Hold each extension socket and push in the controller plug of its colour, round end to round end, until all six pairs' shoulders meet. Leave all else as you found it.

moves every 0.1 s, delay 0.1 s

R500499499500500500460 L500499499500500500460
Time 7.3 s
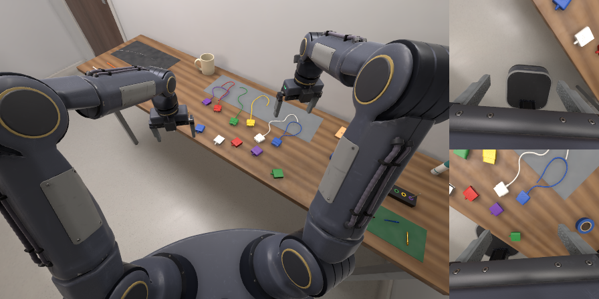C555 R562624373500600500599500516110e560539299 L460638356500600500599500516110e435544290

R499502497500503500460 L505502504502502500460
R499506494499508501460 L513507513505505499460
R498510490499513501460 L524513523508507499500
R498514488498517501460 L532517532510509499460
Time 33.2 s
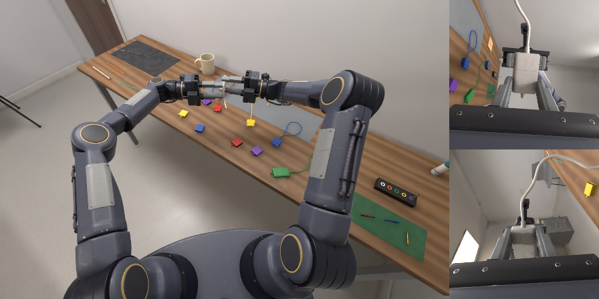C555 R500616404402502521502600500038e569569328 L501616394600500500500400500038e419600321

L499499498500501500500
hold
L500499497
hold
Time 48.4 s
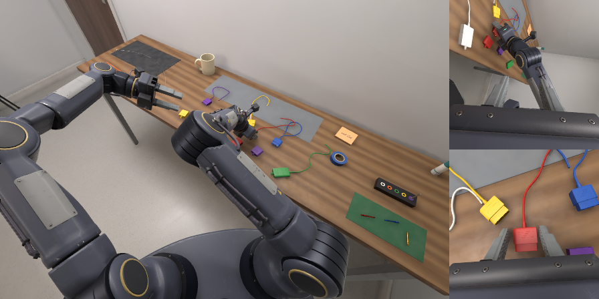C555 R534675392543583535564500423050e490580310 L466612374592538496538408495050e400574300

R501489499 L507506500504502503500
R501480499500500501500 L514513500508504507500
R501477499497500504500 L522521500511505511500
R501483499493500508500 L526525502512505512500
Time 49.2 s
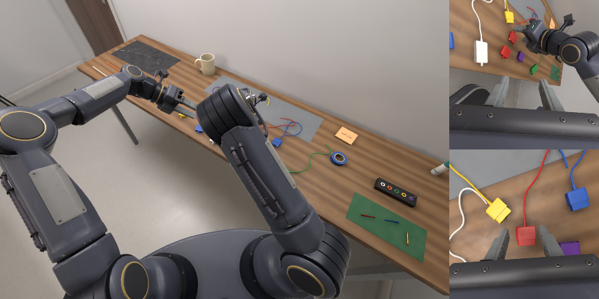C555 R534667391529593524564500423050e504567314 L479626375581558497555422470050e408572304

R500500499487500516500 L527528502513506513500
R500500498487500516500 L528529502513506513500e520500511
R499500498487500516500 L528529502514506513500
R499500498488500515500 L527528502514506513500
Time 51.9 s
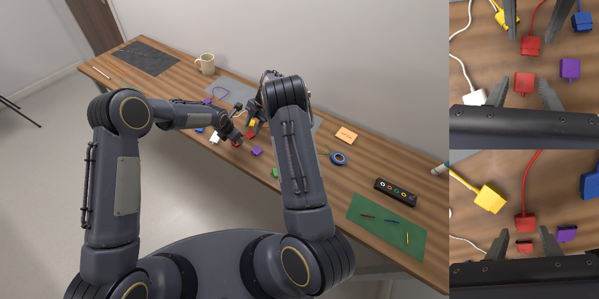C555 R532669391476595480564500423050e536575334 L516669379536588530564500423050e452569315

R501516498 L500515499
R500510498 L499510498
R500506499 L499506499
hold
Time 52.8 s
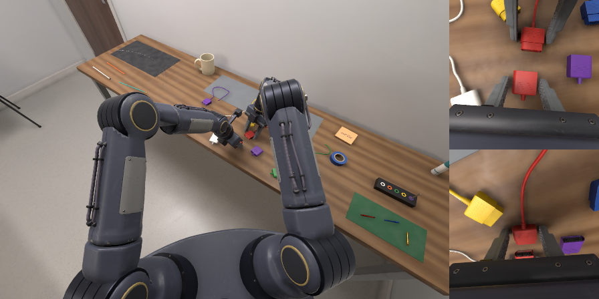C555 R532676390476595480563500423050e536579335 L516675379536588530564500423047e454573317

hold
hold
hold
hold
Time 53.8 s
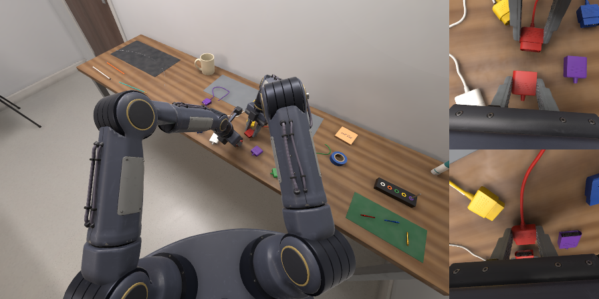C555 R532673390476595480563500422038e536576334 L516673379536588530564500423038e453570316

R485496492 L497497497500501500500
R487500492
R491502493 L499499499
hold
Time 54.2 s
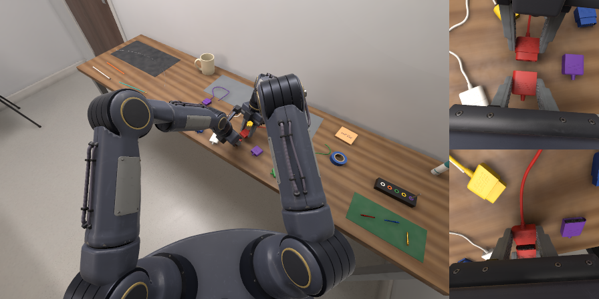C555 R526670387476595480564500423038e533573332 L515670378536588530564500423038e452569315

hold
hold
R497499497
R494499495
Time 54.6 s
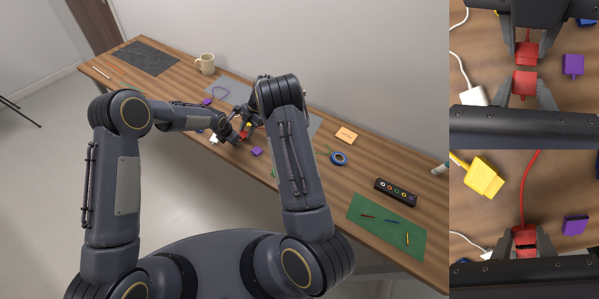C555 R525671386476595480564500423038e532573332 L515670378536588530564500423038e452569315

R493499494
R495499495
R496499496
R496499496
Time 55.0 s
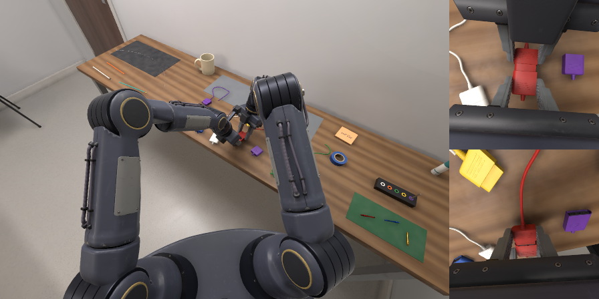C555 R522671385476595480564500423038e531572331 L515670378536588530564500423038e452569316

hold
hold
hold
R496499496499500501500 L502499501501500499500
R493499494498500502500 L503499502502500498500
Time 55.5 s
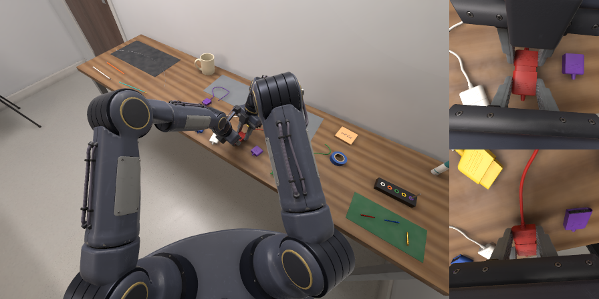C555 R522671384476595480564500423038e531571330 L514670378536588529564500423038e452569315

R491499492 L504498503
R489499491498500503500 L505498503502500498500
R490498491 L506498504
hold
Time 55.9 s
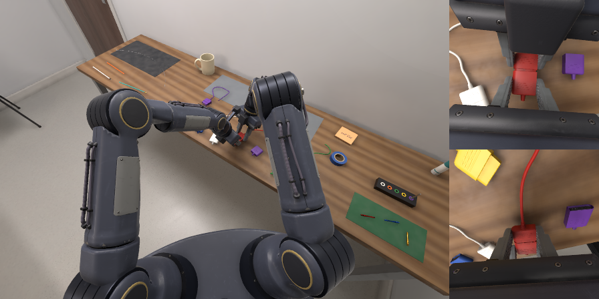C555 R521671383475595480563500422038e530570330 L515670378537588530564500423038e451569316

R494499495498499502500 L504498503
R496499496499499501500 L502499501501499499500
R498499498500499500500 L500499499500499500500
R500499499501500499500 L499499498499500501500
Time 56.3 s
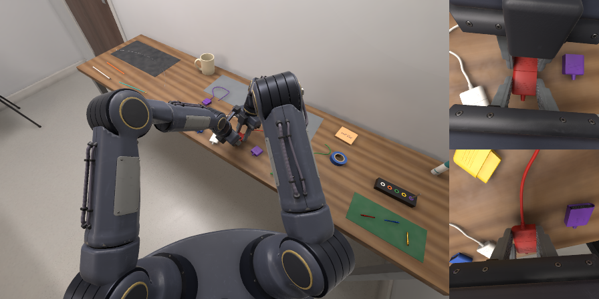C555 R520671383476595480564500423038e530570330 L515670378537588530564500423038e452569315

R501500500
hold
hold
hold
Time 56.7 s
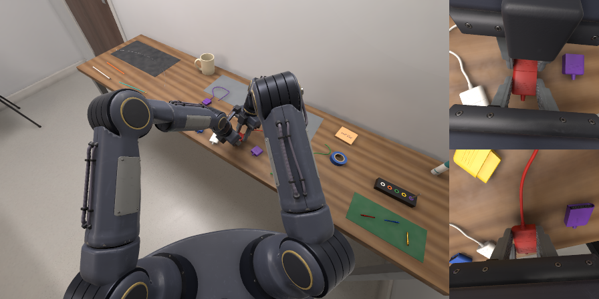C555 R520671383476595480564500423038e530570330 L515670378536588529564500423038e452569315

R500505499 L499505498
R500511499500500500500 L500511499
R499513499 L500513499500500500500
R499510499500500500512 L500510499501500500512
R499505499 L499505499
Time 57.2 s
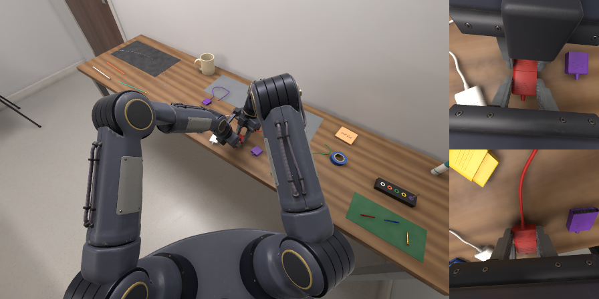C555 R520674383476595480564500423038e530572331 L515673378536589529564500423038e453571317

hold
L500500499
hold
hold
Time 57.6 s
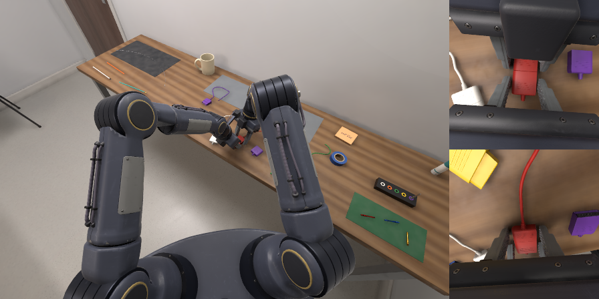C555 R520676383476595480564500423050e530573332 L515676378536588530564500423050e453572317

hold
hold
R501489500 L497489497
R504479500e499492495 L493479496500499499500
R513476500503498498500 L484476500502495498500
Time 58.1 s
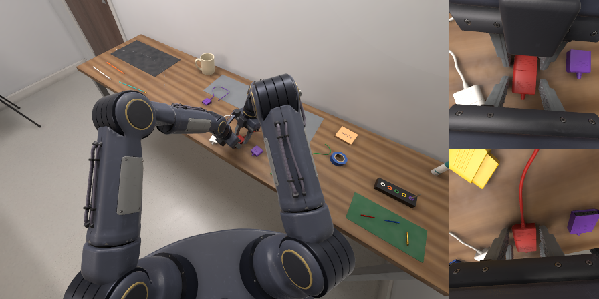C555 R520675383476595480564499423050e530573331 L514675378536588530564500423050e453571316

R523482498504496496500 L474482507505490497500
R536489497506494494500 L463488517507486496500
R545496495507493493500 L456494524508484494500
R548500495507493493500 L453498527508484494500
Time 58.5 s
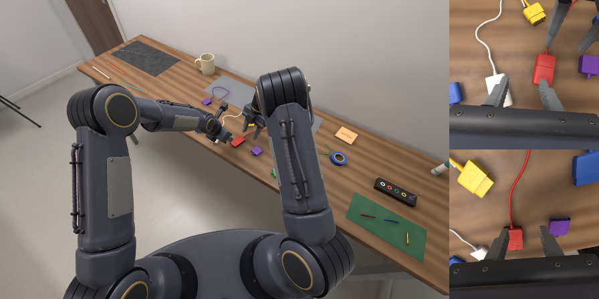C555 R532667383483597485568501427050e532566328 L502667382535584542575502433050e448564312

R549500494507493493500 L453498528508483494500
R549500494507493493500 L454498527509483494500
R547499494508493493500 L455498526509483495500
R538499496507494493500 L463498521507486496500
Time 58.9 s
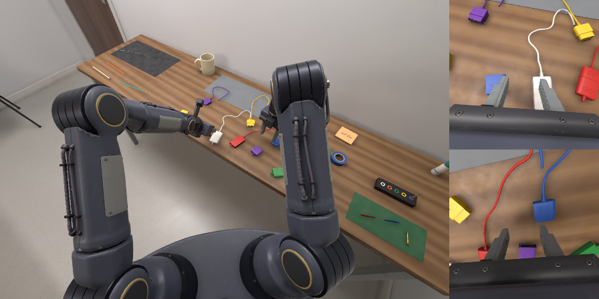C555 R552668381494600494576501434050e538561325 L483666394530575559589501454050e442564312

R526499497505495495500 L475498514506489496500
R513500498 L487499507
hold
R500499499500500499500 L500499500500499500500
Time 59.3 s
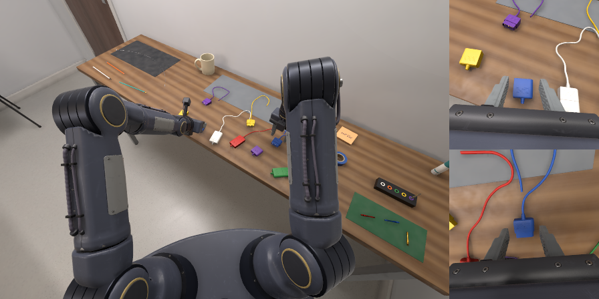C555 R562668380499600500579500439050e542558323 L474666400525569567594500465050e441565312

hold
hold
R499508499 L500508498
R498516499e496511509 L501516498
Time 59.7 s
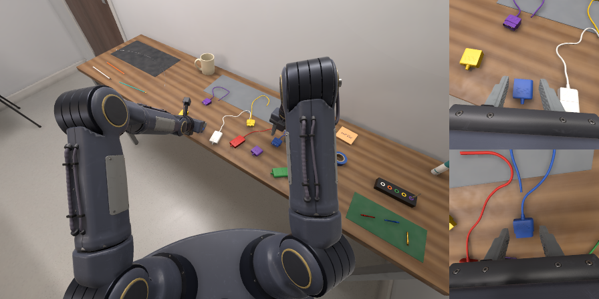C555 R562668380500600500579500439050e541558323 L474666400524570568594500466050e442565313

R499519499 L500519499
R500516499 L500515499
R500510499 L500510499
R499506499 L500506499
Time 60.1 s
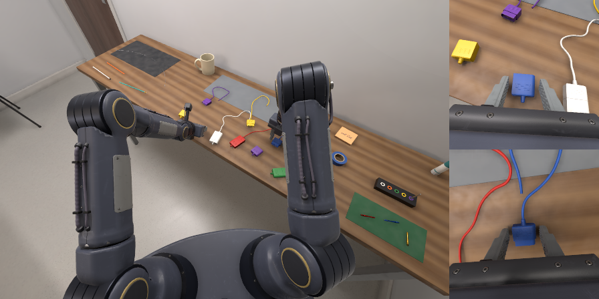C555 R562675380500600500579500439050e540562326 L474673400524570568594500466050e443569315

L499502499
hold
R500499499
R500499499500500500477 L500499499500500500477
hold
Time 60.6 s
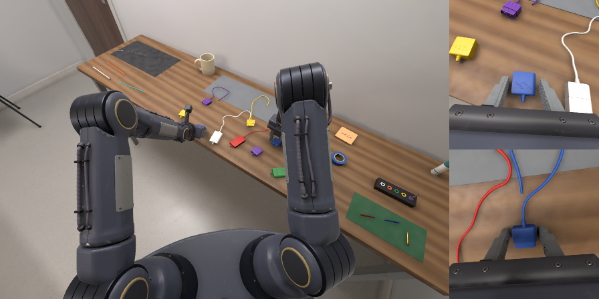C555 R561677380500600500579500439050e540563327 L474675400524570568594500466050e443571316

hold
hold
hold
hold
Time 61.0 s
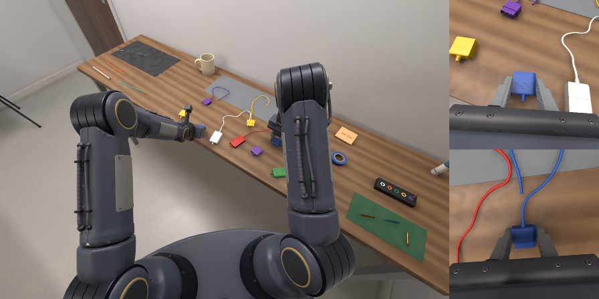C555 R561677380500600500579500439038e540563327 L474675400524570567594500466038e443570316

hold
hold
R498487500 L500494499
R496472501501500500500 L500488498501501500500
R493456503503499500500 L503486491500505500500
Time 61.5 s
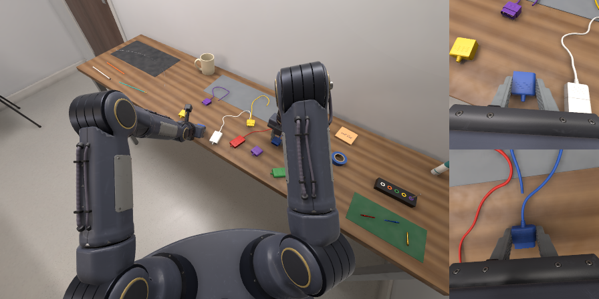C555 R561675380500600499579500439038e540563326 L474674400524570567594500466038e443570316

R492447503504499500500 L505489484500510500500
R491441505504499500500 L505493481500512500500
R491442504504499500500 L504497483500511500500
R491442505505499500500e497479474 L503499490500507500500
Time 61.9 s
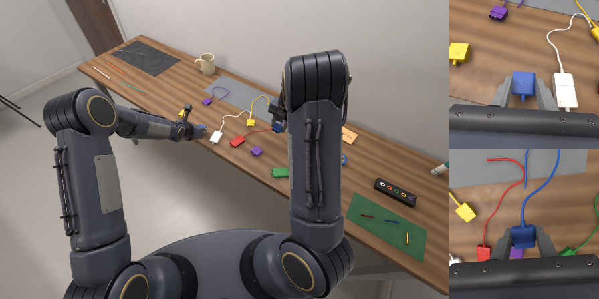C555 R558652382500600505580503440038e540552317 L476670394533570564589500454038e435567313

R490444505505498500500e497482477
R485446508505498500500e496487481 L501499499500501499500
R478450513505499500500 L500499499
R466464520505499500500
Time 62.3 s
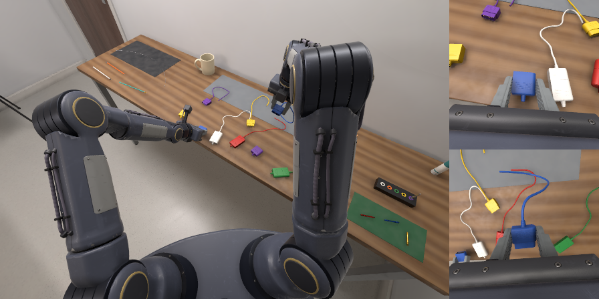C555 R552629385499599513581508442038e539543307 L476670393536569562587500450038e430568313

R458479525505499500500
R451490529505498500500
R450495530505498500500
R449498530505498500500
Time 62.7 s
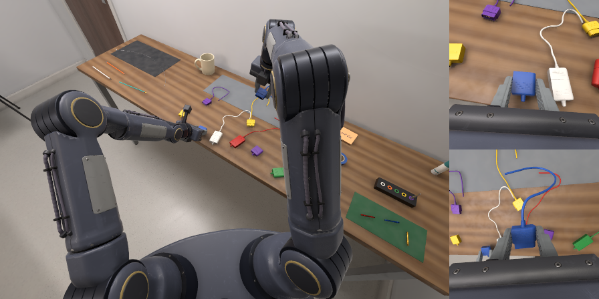C555 R535620396500598519582511444038e532545307 L476670392536569562587500450038e429569313

R451498529505499500500
R450497529506499500500
R450497530506499500500
R450498529506498501500
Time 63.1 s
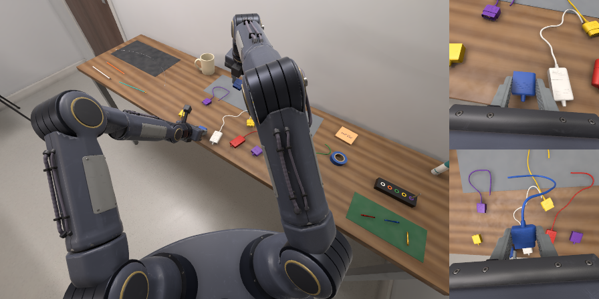C555 R515620409500597526583514447038e523554315 L477670392536569562587500450038e429569312

R450503528505498501500
R457517519501499500500
R464534508497499500500
R477546496494498500500
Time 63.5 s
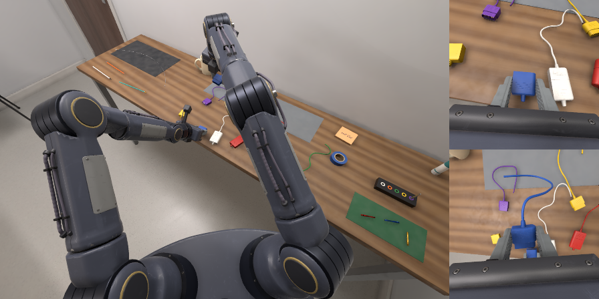C555 R495624419499596529584516449038e516570325 L477670392536569562587500450038e429569312

R486553488492498500500
R491555484491499499500
R493554483491499499500
R491556482490498500500
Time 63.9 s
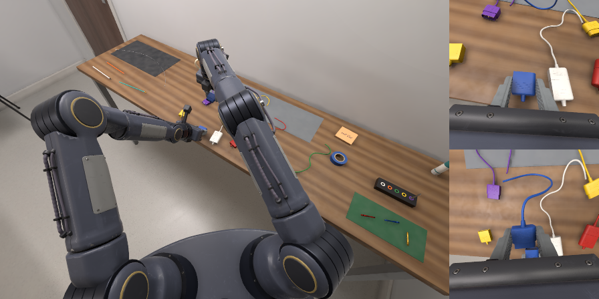C555 R489646415500598517585509449038e512581329 L477669392536569562587500450038e429568312

R491552481490498500500
R490544479490499500500
R490531480491499500500
R492521483
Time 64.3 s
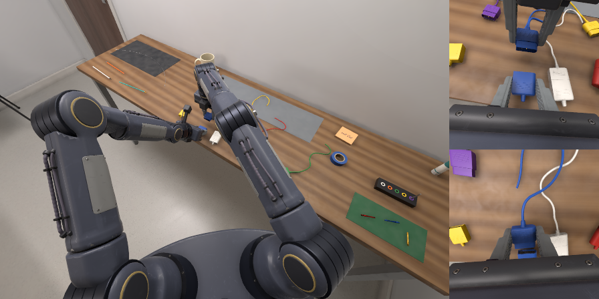C555 R485666407500600503587502450038e510592331 L477670392536569562587500450038e429569312

R495513488498500500500e491505496
Re493502497
R500501497
hold
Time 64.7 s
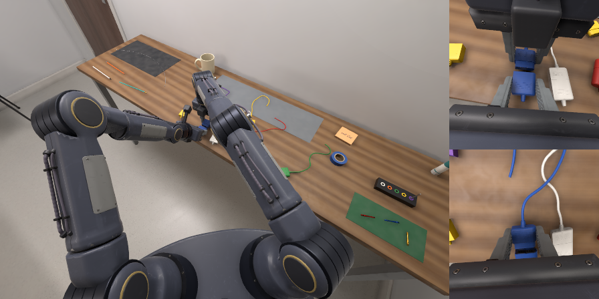C555 R483671403500600500587500450038e508595331 L477670392536569562587499450038e429569312

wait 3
L501499499
R502499498
hold
L501499499
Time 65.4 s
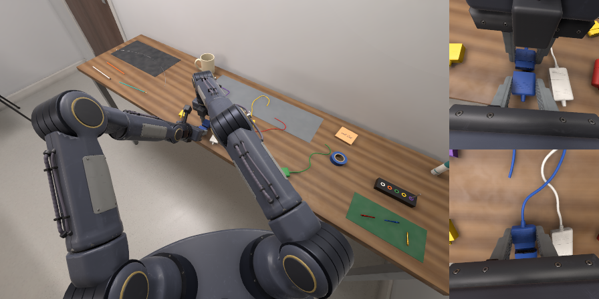C555 R483672403500600500587500450038e507595331 L477670392536569562587500450038e429569312

hold
hold
R499499496499500499500
R498499494498500498500
R497500493
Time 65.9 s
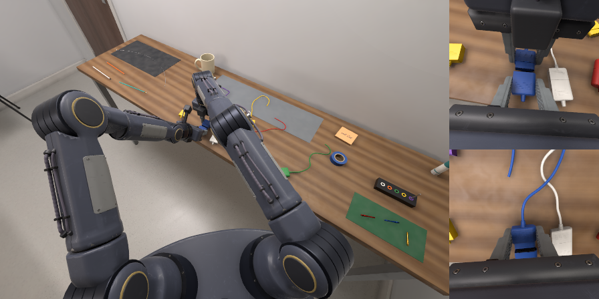C555 R483672403501600499587499450038e507595330 L477670392536569562587500450038e430569312

R498499494
R498499494
R499498495
R499499496
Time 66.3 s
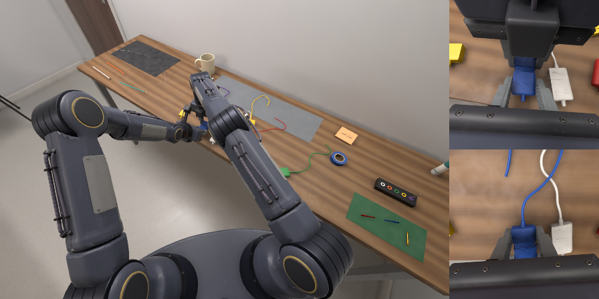C555 R482672401502600498587497450038e506595330 L477670392536569562587500450038e430569312

R499499497500499500500
hold
hold
R498499494499500501500 L503499502501500500500
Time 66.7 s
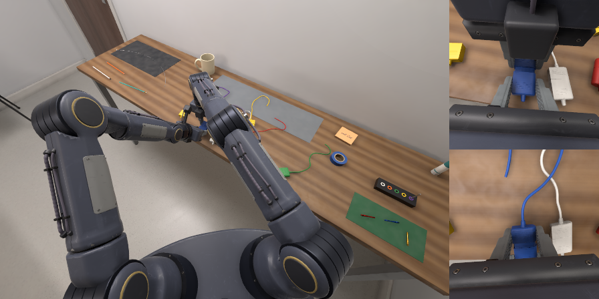C555 R481672400503600498587497451038e505594329 L477670392536570562587500450038e430568312

R496499491498500502500 L504498504502500499500
R494499489497500502500 L504498505
R493498488497500502500 L504498506502500499500
R493498488
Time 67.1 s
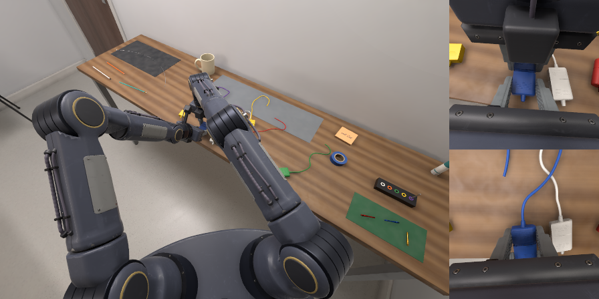C555 R481672399502600498587497450038e505593329 L477670392536569562587500450038e430569312

R494498490
R496499494 L503498504
R498499496499499501500 L502499503501499499500
R499499498500499500500 L501499501500500500500
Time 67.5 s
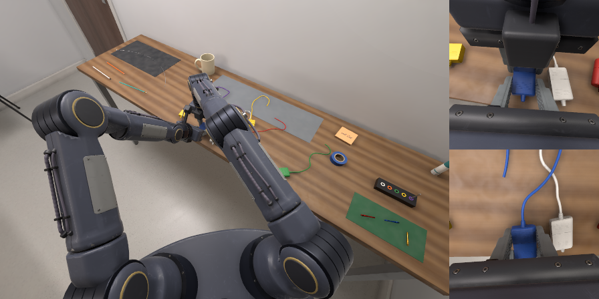C555 R480672399502600497587497450038e505592328 L477670392536569562587500450038e430569312

R501498500501500499500 L500499499
L500499499500500500500
hold
R501499500
hold
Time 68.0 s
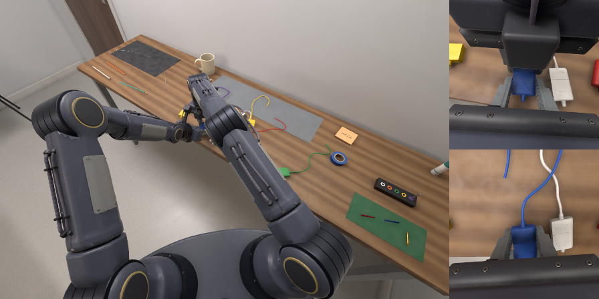C555 R480672399502600498587497450038e504592328 L477670392536569562587500450037e430569312

hold
R501505499 L501505498
R501510498 L501511498
R501512498500500501500 L501512499
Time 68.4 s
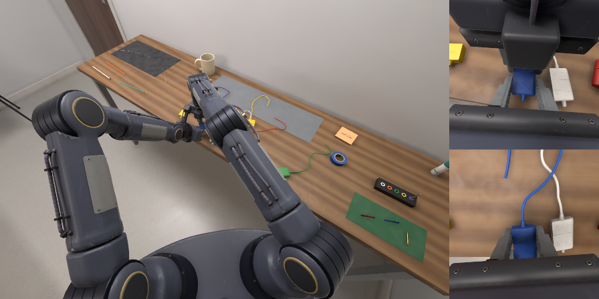C555 R480672399502600498587497450038e504593328 L477670392536569562587500450037e430569313

R500509499500500501512 L501509499500500501512
R501505499 L501505499
hold
hold
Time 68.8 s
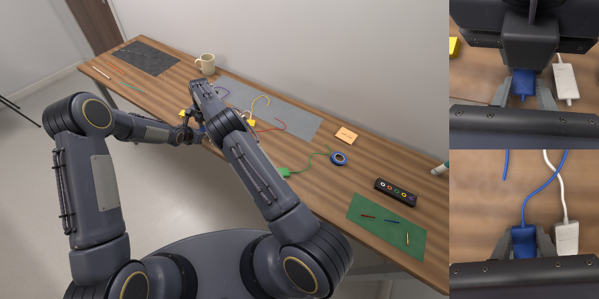C555 R480677399502600498587497450042e504595329 L477675392536570562587500450038e431571315

hold
hold
R501489500 L499489496
R502479502501499500500 L497479494
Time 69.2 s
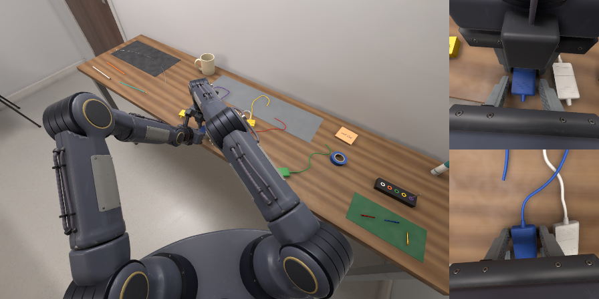C555 R480677399502600498587497450050e504595329 L477675392536570562587500450049e431571315

R502475506504495500500 L497476493
R502481510506491500500 L497481493
R501488516509488501500 L499489496
R501495519511486502500 L500496498
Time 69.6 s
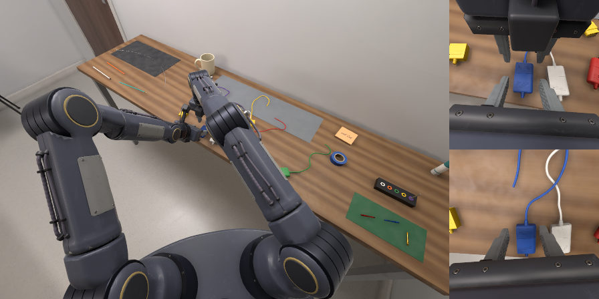C555 R481668402501600504591500458050e505590328 L475666390536570562587500450049e429565310

R501498520513484502500
R501499520513484502500
R500498520512484502500
R501498520512484501500
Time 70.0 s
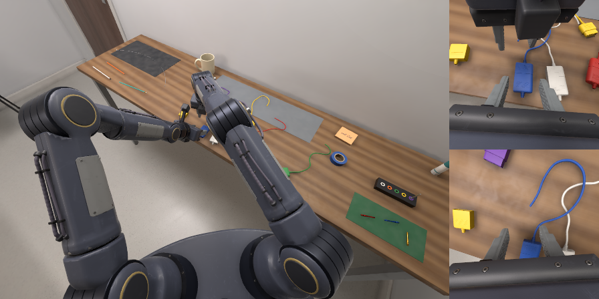C555 R481667411496598521598509480050e506586327 L475666390536570562587500450049e429565310

R501498520512484501500
R501498520513484502500 L500498499
R501498520512485502500 L499490497
R501498520512485502500 L498481494
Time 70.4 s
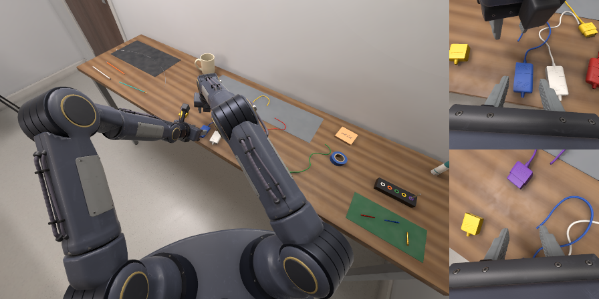C555 R481667419489593534599512501050e509585328 L475666390536570562587500450049e429565310

R500498520512485502500 L497478493
R500498520513484502500 L497480493
R500498520513484502500 L498488496
R501498520512485502500
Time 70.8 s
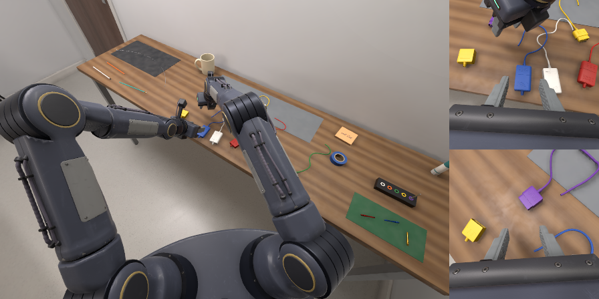C555 R481667429476585547595511529050e515585331 L474657387536570562587500450049e427559305

R501498520512485502500
R500498520512484502500
R500498520512484502500
R500498520512484502500
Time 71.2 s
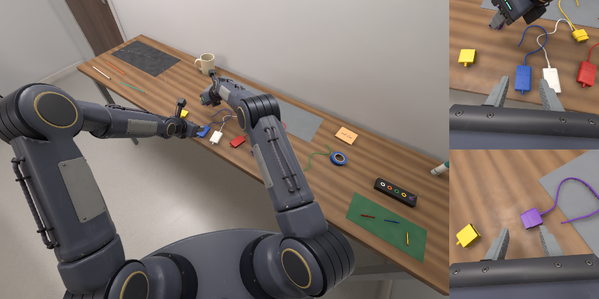C555 R481666437462575554586507551050e524589336 L474657387536570562587500450049e426559304

R501499514510487501500
R501498510508490501500
R500498504505494501500
hold
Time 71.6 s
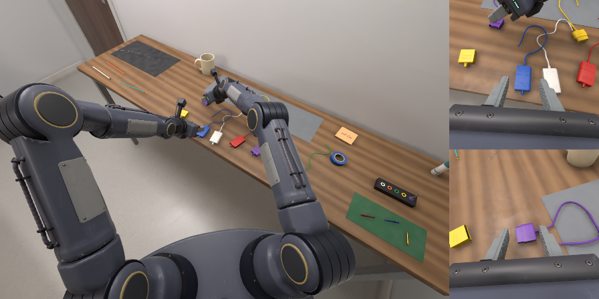C555 R481666444452568556576500565050e532598340 L474657387536570562587500450049e426559304

hold
hold
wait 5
R499508499
R499516500
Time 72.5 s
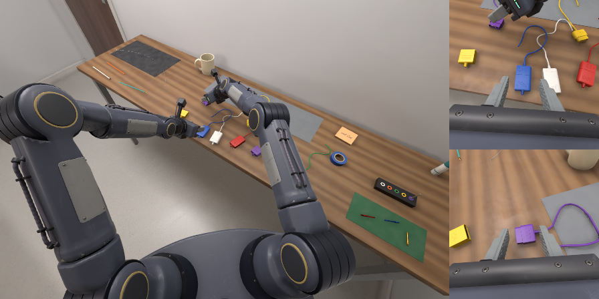C555 R481666444451567556575500566050e533599341 L474657387536570562587500450049e426559304

R500519500
R501515499
R501509498
R500506498
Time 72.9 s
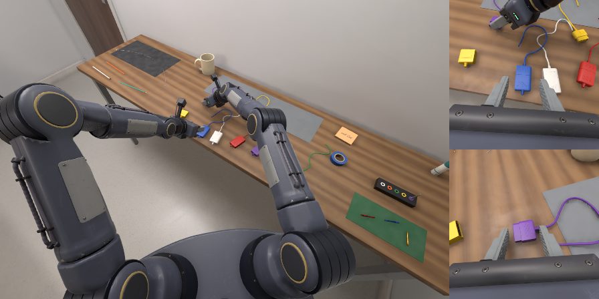C555 R480673444451567556575500566050e532605341 L474657387536570562587500450049e426559304

hold
R500500499
hold
R500499498501500500477
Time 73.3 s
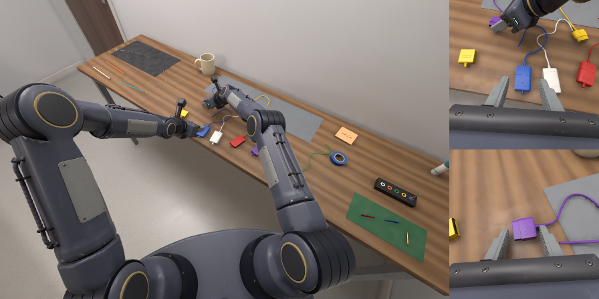C555 R480675444451567556575500566050e532606342 L474657387536570562587500450049e426559304

hold
hold
hold
hold
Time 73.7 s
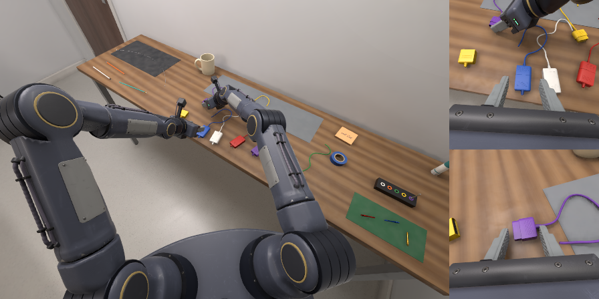C555 R480675444451567556575500566050e532606342 L474657387536570562587500450049e426559304

hold
hold
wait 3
R503487497
R506474496
